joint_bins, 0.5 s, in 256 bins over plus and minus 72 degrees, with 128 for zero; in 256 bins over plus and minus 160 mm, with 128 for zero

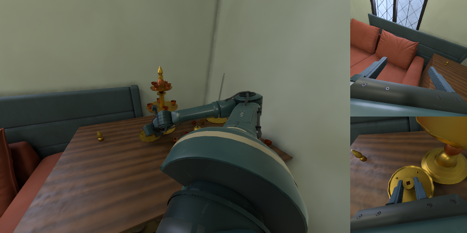R joints 76 105 -89 129 -140 54 70, 400 -496 69, 65 -32 -69, -44 -90 0, 27. L joints 25 119 -13 124 -51 14 -10, 469 313 337, 86 -42 -29, -44 -90 0, 110. Torso joints 268. Base. Head -66 29. Camera 67 -83 443, 36 -80 -48, -91 -41 0

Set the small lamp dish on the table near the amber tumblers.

124 109 126 119 118 128 135 3 128 128 128 128 128 128 128 255 128 128 128 128 128 128
